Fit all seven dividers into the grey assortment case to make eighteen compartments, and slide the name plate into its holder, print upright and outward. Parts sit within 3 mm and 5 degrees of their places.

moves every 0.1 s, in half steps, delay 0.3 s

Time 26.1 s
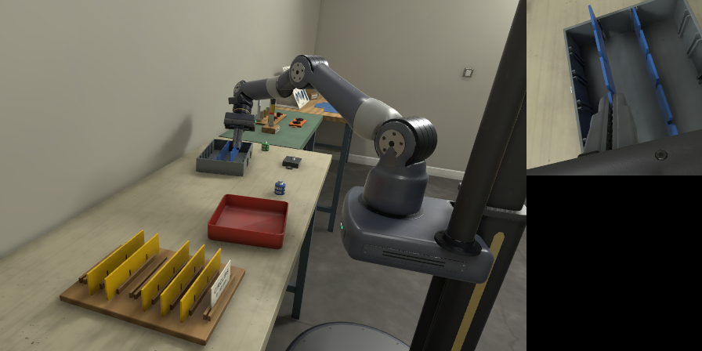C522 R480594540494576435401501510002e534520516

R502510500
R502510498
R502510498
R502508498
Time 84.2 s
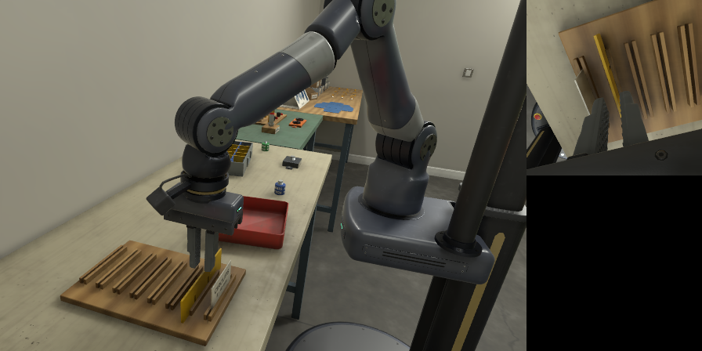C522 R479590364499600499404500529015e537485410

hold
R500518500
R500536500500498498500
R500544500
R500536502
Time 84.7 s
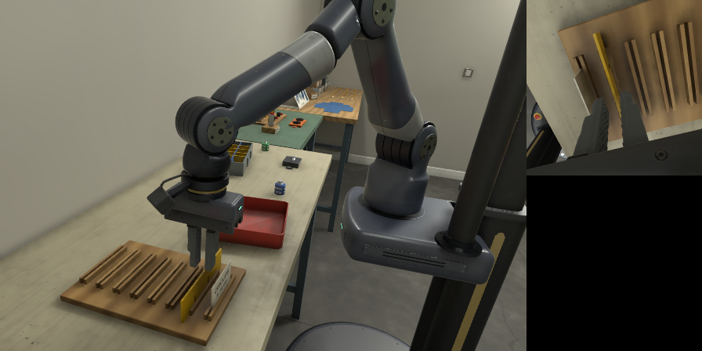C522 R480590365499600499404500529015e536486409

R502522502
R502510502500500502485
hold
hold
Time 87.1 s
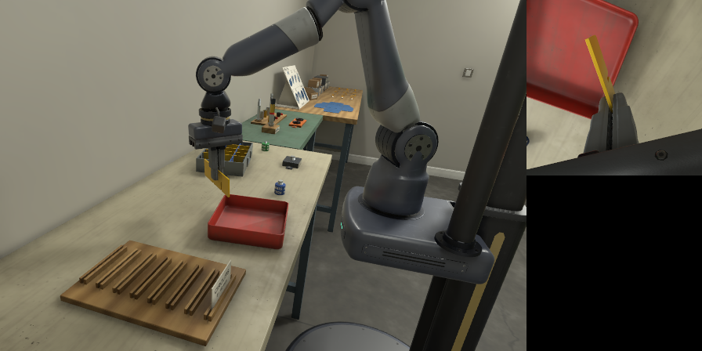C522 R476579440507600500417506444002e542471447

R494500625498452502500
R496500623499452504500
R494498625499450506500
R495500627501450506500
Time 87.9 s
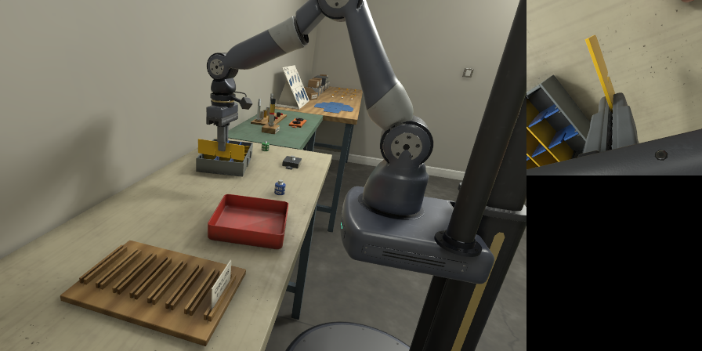C522 R473579498502600499478499402002e539477470

R497534564
R499534531500500498500
R502520510
hold
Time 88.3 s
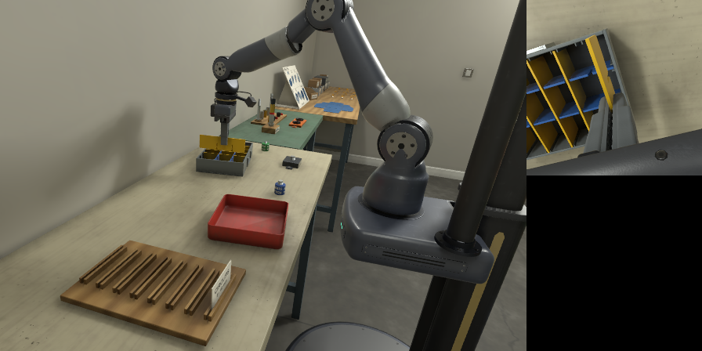C522 R471584518500600500491500400002e535483481

hold
hold
hold
hold
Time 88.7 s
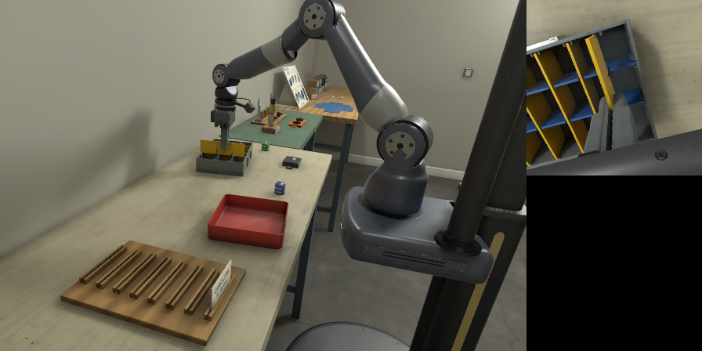C522 R471588520501600500490500400002e534485482

R502498498
R501498496
hold
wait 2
R502500502
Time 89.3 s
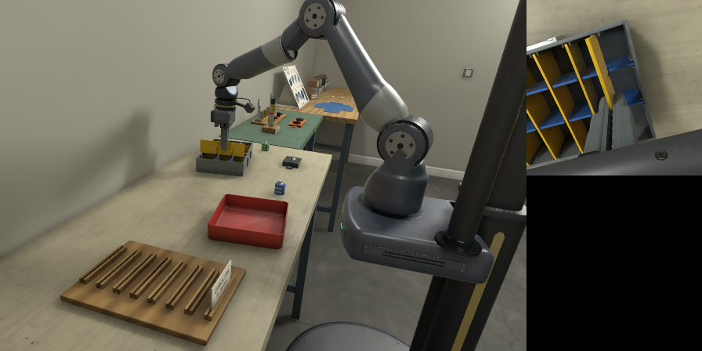C522 R471588520501600500490500400002e534485482

R502506502
R502510502
R502510502
R502510502
R502510500
R502510500
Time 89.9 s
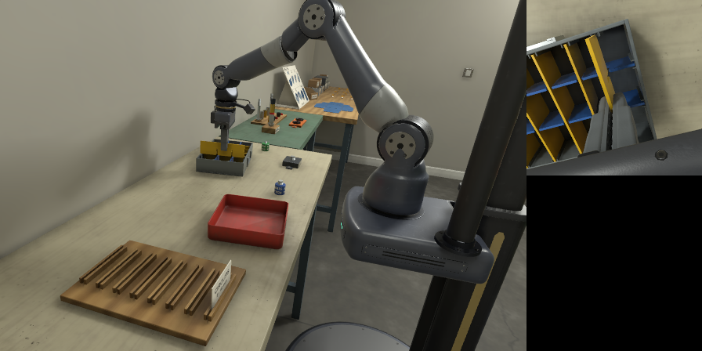C522 R471590520501600500490500400002e533486483

R502508500
R502510500
R502510500
R502510500
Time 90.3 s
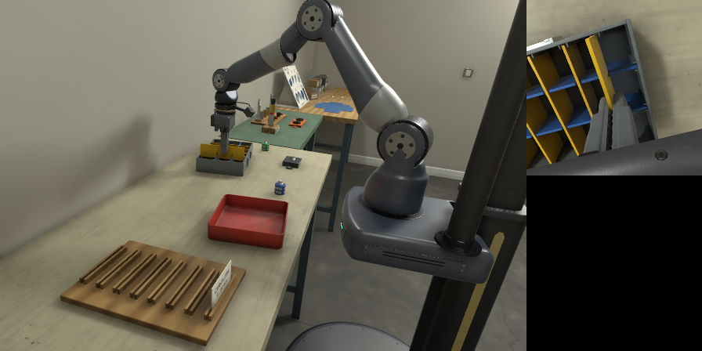C522 R471592520501600499490500400002e532487483

R502510500
R502510500
R502510500
R502510500
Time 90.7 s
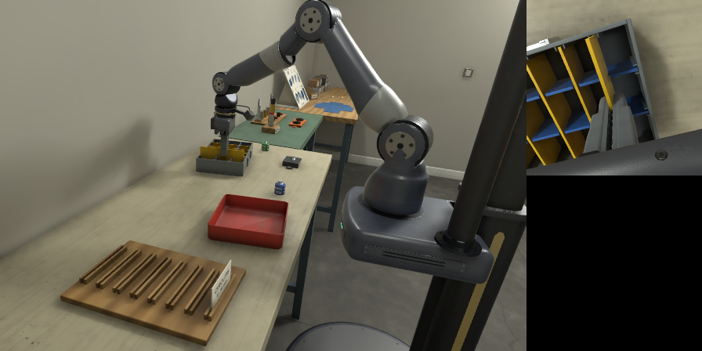C522 R472595520501600500490500400002e532488484

R502510500
R502510500
R502508500
R502508500
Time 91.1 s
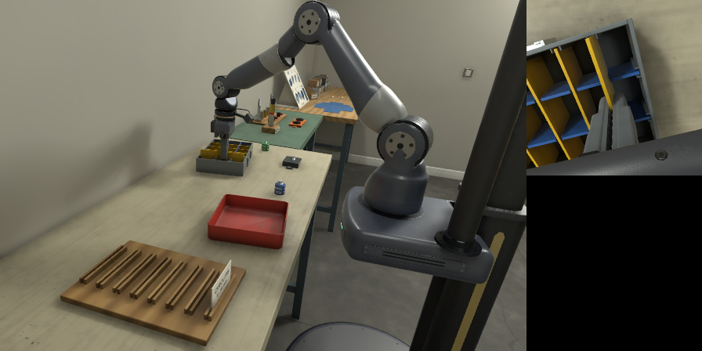C522 R472597520501600500490500400002e531489484

R502510500
R502510500
R502510500
R502510500
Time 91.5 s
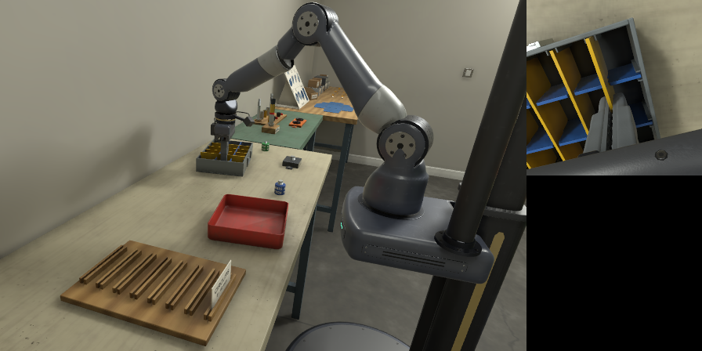C522 R472600520501600500490500400002e530490485

R502508500
hold
hold
R502498500
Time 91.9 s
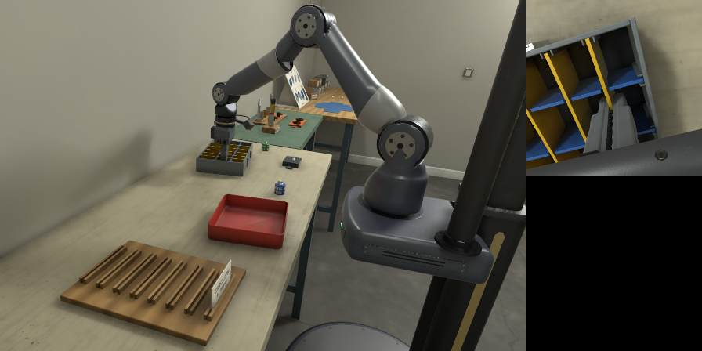C522 R472602520501600500490500400002e529491485

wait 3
R500500500500500500513
hold
R502498500
hold
R502492500
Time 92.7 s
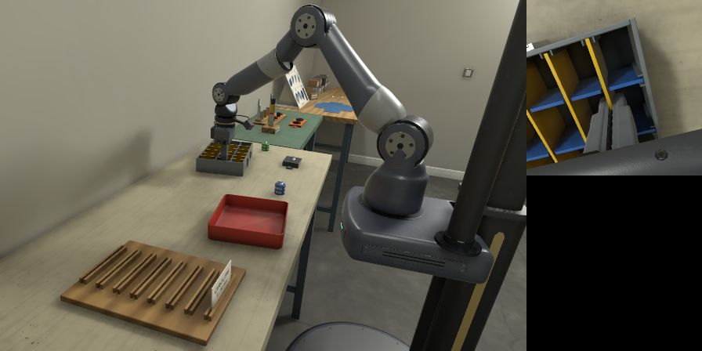C522 R472602520501600499490500400010e529491485

R502468498500502502500
R502442487501504504500
R506428452497508507500
R509430415494516509500
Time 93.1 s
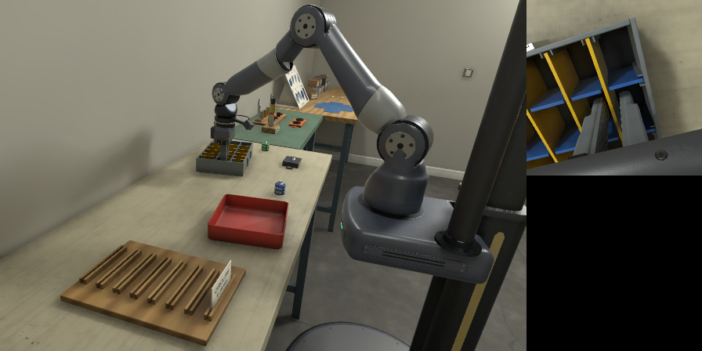C522 R471599520500600500490500401015e530489484

R510450386488532510500
R511472370481546509500
R513488368477550506500
R512494366474552505500
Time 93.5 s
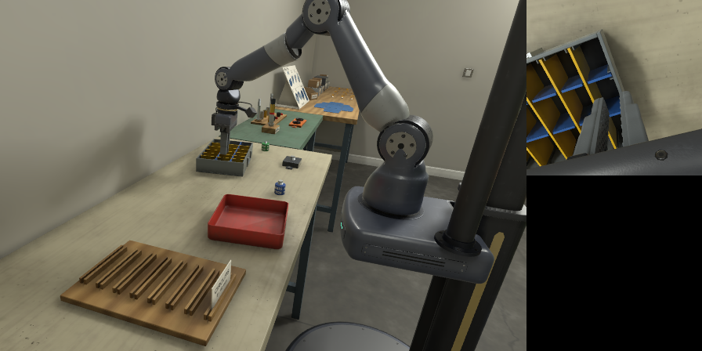C522 R473585504494600496476494403015e539478474

R512498366474552501500
R514500363473552497500
R512500364473552495500
R513500368473550495500
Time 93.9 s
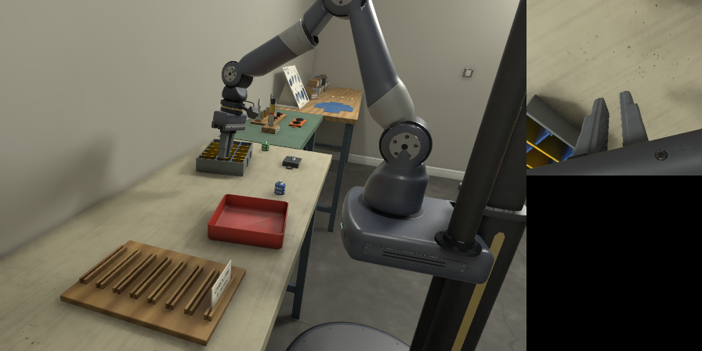C522 R475584479487598484446480418015e545471464

R513498368474548492500
R512498366474548489500
R512498366473546487500
R513498368473544487500
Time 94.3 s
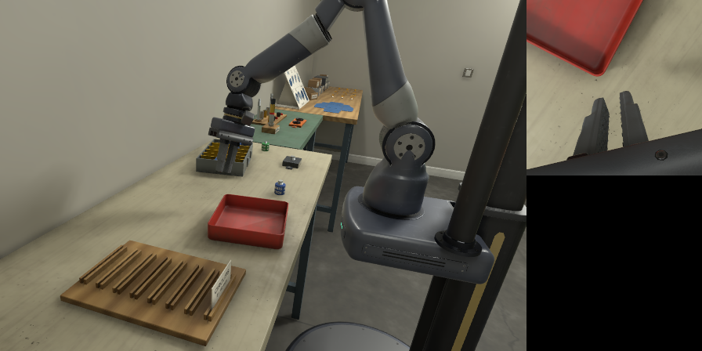C522 R478583446482594470417470454015e549468455

R512498366473544485500
R513498368472544483500
R514498365472542481500
R513498368474542480500
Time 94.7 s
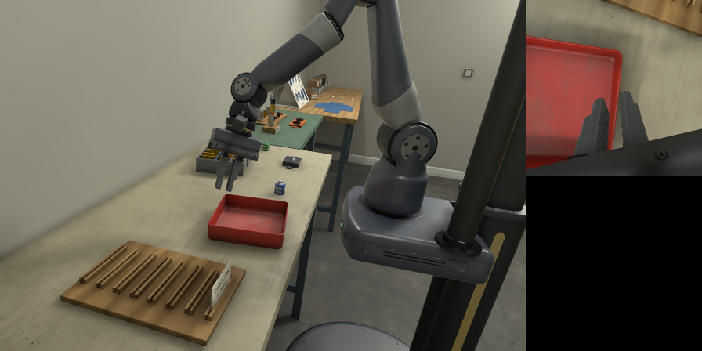C522 R481583417480589460404474490015e550467446

R513498368476538480500
R513496368476532480500
R512498374481518485500
R510502388486504492500
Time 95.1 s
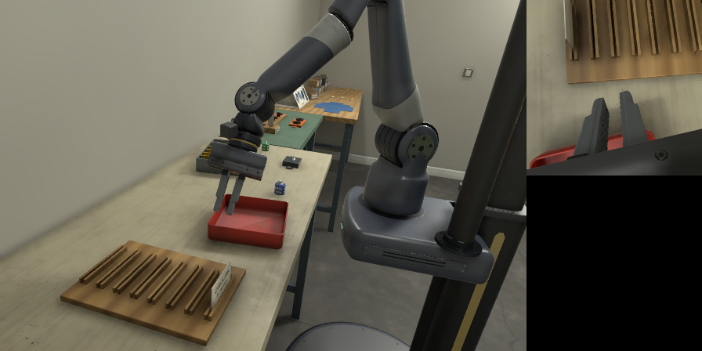C522 R484583388480584451403490523015e549469436

R508504421491496497500
R505506450496494501500
R502504477
hold
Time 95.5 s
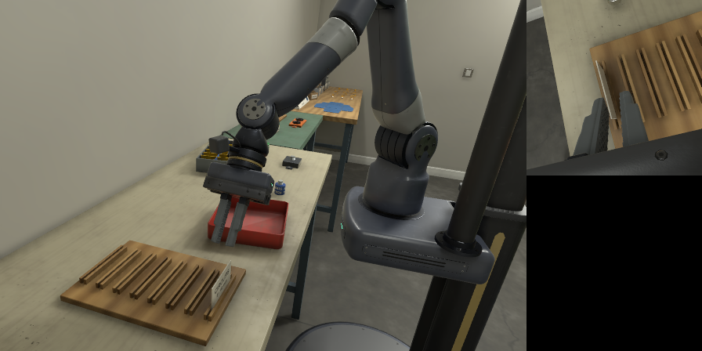C522 R487584365482581444405500531015e547472426

hold
hold
hold
hold
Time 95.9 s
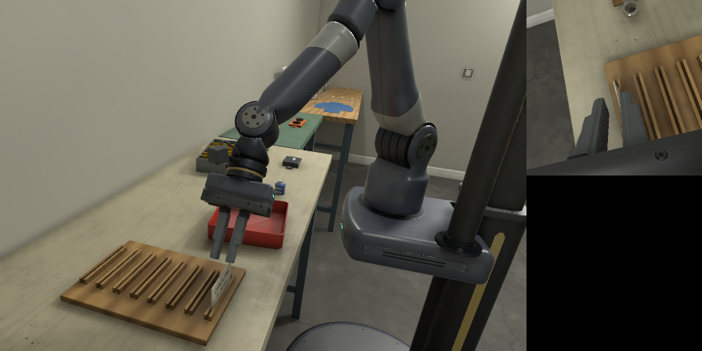C522 R487584362483580443404500529015e546473424

R501500504
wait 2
R500502502
R500516502
R500534502500498500500
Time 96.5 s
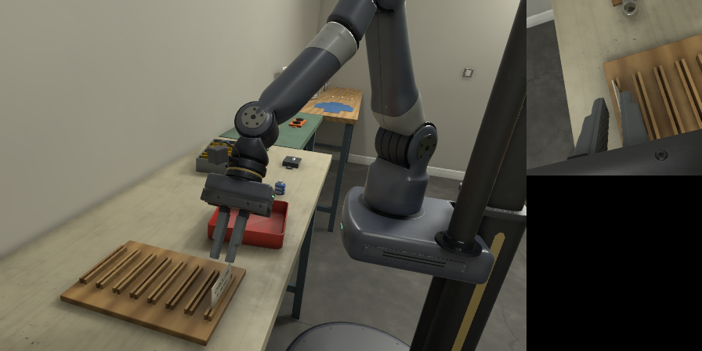C522 R487584362483580443404500529015e546473425

R502540502
R502534502
R503522504
R503512504500500500485
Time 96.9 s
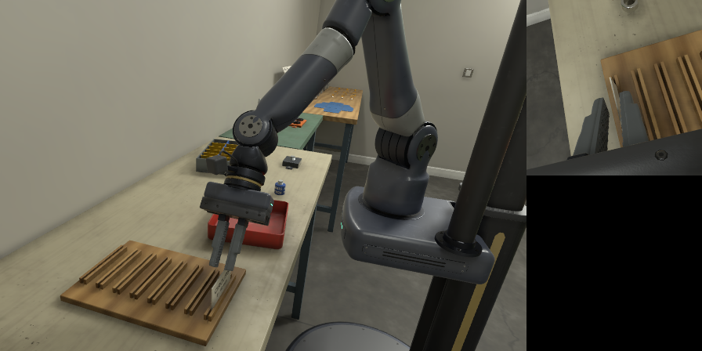C522 R487592362483581443404500528015e542476422

hold
hold
hold
R500492500
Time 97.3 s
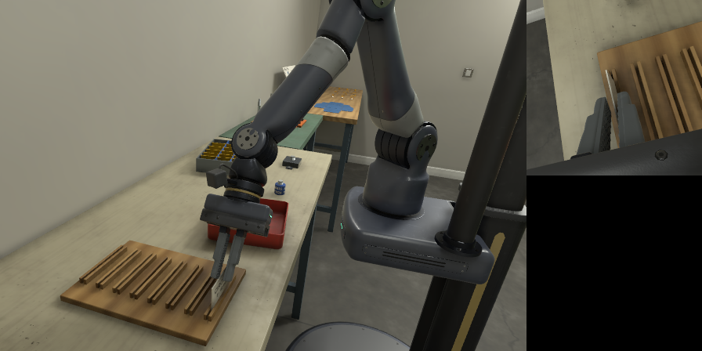C522 R487594363483581443404500528001e540477421

R500468502
R501440508
R502420534499504504500
R502416567497506507500
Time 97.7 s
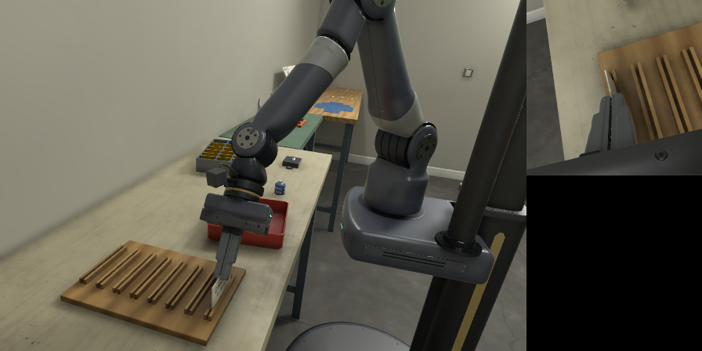C522 R487591362484581443404500528000e542476422

R504436599
R505466619502500500500
R505486629503498495500
R506496633503496493500
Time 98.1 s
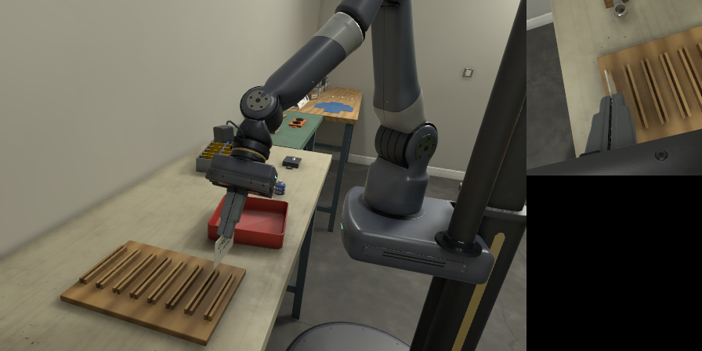C522 R487575379479579442405498531000e553467433

R508500633503498491500
R507500631503498491500
R505502631501498492500
R505502631501500492500
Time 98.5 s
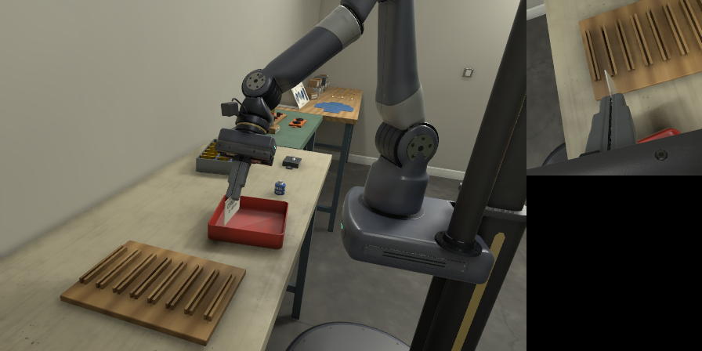C522 R488573403483581443404501529000e557465445

R505502629499500494500
R505500631497500494500
R505500631497498494500
R505502631497496496500
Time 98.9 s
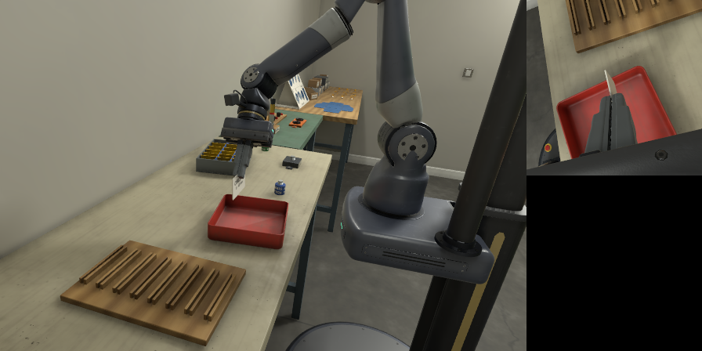C522 R489573431488581443404506529000e556465454

R503502631496496499500
R503500630496494499500
R505500627496492501500
R505500629496492503500
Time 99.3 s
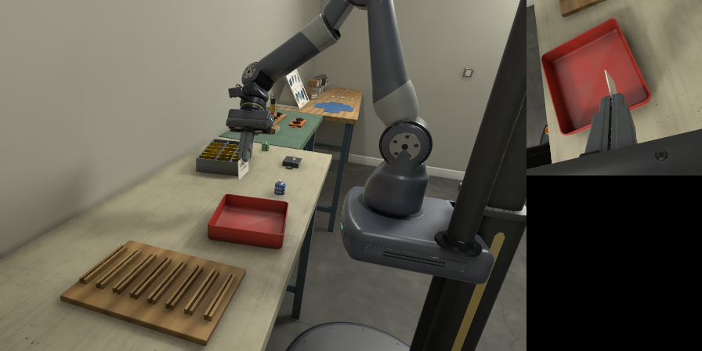C522 R490573463491579439404509526000e552469467

R505500629498490502500
R505500629501486504500
R503500630501484506500
R503502631503486506500
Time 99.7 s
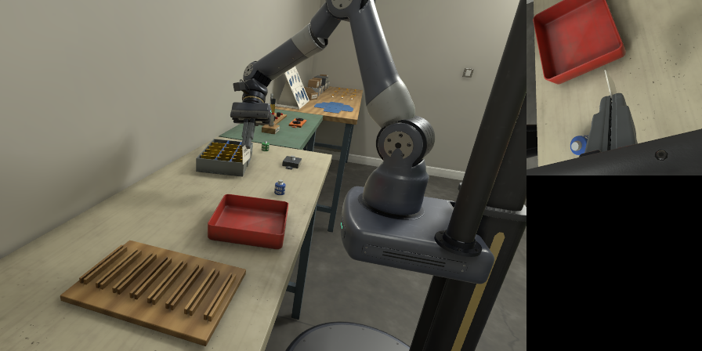C522 R490573491494577437402508519000e547476482

R505506629505488505500
R504510625505490507500
R503520619507496507500
R502530601507502505500
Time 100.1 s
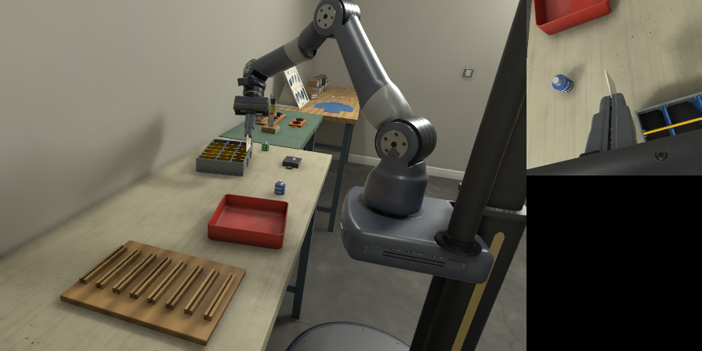C522 R491574519497579438400504509000e544487497

R500538569
R500538533
R500524510500502500500
hold
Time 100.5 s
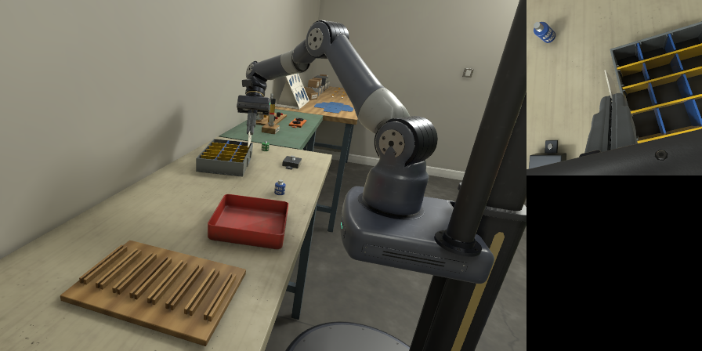C522 R491579538495580441400500509000e543500509

hold
hold
hold
hold
R501498496
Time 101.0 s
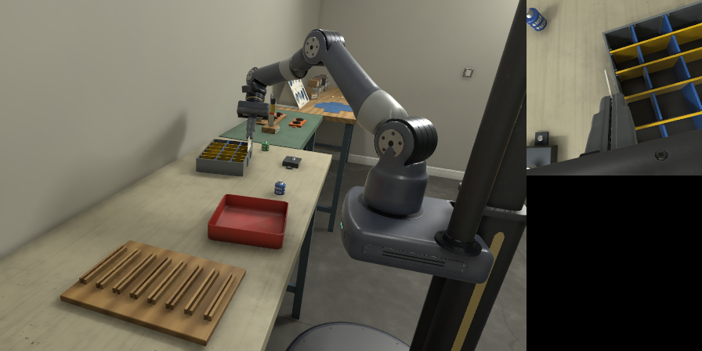C522 R491583539494580441401501510000e542503511

hold
R501498496
hold
hold
R502498500
